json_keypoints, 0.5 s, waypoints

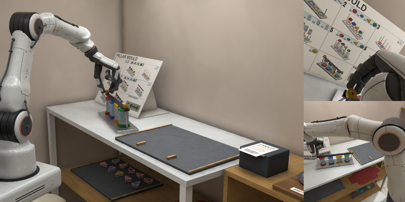R 703 64 928, 0 1 -100, 80 -60 -1, 19, tips 21 47 176, 33 87 178, 9 87 178, -15 60 79, -31 59 72. Base. Camera -880 -1125 1350, 84 49 -24, 51 -86 0
{"arm": {"points": [703.2, 63.1, 1047.6, 687.2, 76.2, 927.8, 718.5, 52.7, 927.5], "thumb": [20.5, 46.5, 176.2], "index": [33.3, 86.9, 178.1], "middle": [8.5, 87.0, 177.9], "ring": [-14.6, 60.2, 79.4], "little": [-31.2, 59.3, 72.1]}, "base": [0.0, 0.0, 0.000]}

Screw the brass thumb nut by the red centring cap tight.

{"arm": {"points": [704.5, 64.8, 1048.1, 702.0, 76.5, 928.1, 705.4, 52.5, 928.1], "thumb": [22.0, 55.3, 173.8], "index": [32.5, 82.3, 176.9], "middle": [9.1, 81.4, 175.9], "ring": [-14.8, 60.7, 79.0], "little": [-30.4, 59.0, 72.9]}, "base": [0.0, -0.6, 0.000]}
